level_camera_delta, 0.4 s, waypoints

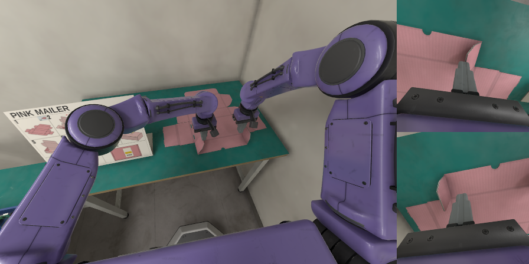R 202 535 439, 0 100 0, -97 0 -22, 0. L 24 547 403, 0 100 0, -97 0 -23, 0. Base. Head -9 52. Camera 1422, 0 78 62, 100 0 0

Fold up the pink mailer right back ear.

R500501500500500500501 L499488500500500500501 B500500500
